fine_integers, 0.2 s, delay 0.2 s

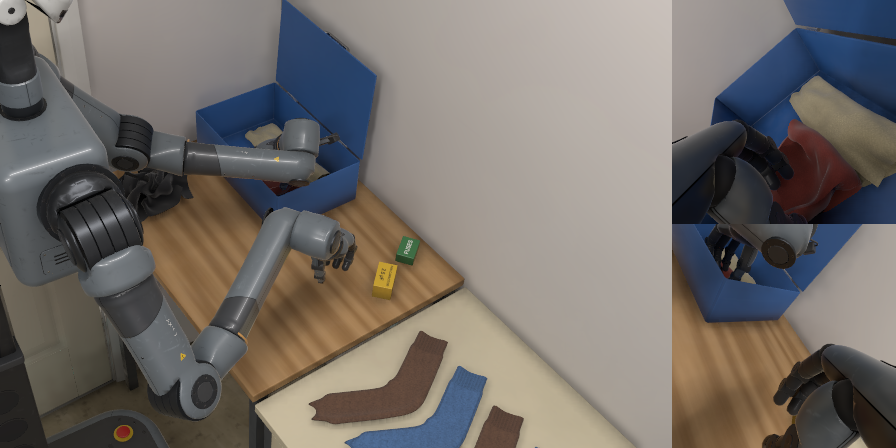R 521 -157 924, 0 -1 -100, 83 56 0, 30, tips 17 24 124, 26 70 125, 6 71 124, -15 70 121. L 602 176 867, -1 0 -100, 7 -100 0, 35, tips 17 -21 124, 26 -72 124, 6 -72 125, -15 -72 121. Base. Camera -190 -1134 2242, 42 57 -70, 84 -54 7
52062,-15707,92380,14672,27708,-86,3010,1683,2365,12354,2561,6996,12468,560,7054,12429,-1464,7001,12122,60178,17630,86654,31376,1174,-143,3468,1687,-2095,12356,2583,-7211,12436,560,-7216,12467,-1484,-7226,12133,0,0,0

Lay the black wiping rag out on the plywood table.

52063,-15709,92383,14671,27704,-85,3012,1692,2328,12360,2541,7063,12449,560,7103,12427,-1516,7068,12121,60238,17813,89717,31267,1169,-85,3469,1674,-2024,12344,2572,-7275,12430,560,-7290,12399,-1447,-7236,12129,5,0,5
